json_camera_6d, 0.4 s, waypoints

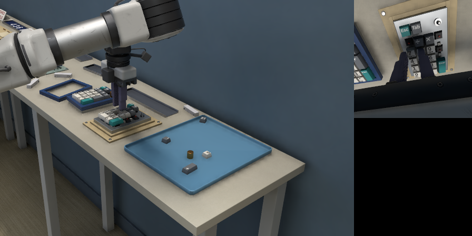R -167 -42 1265, -3 90 44, 65 35 -67, 21. Base. Camera 593, 3 -89 -45
{"arm": {"position": [-0.167, -0.042, 1.265], "rotation": [0.756, -0.265, 0.599, 0.654, 0.351, -0.670], "gripper": 0.021}, "base": [0.000, 0.000, 0.000]}

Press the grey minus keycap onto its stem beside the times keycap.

{"arm": {"position": [-0.068, -0.007, 1.181], "rotation": [0.664, -0.312, 0.679, 0.746, 0.321, -0.583], "gripper": 0.021}, "base": [0.000, 0.000, 0.000]}
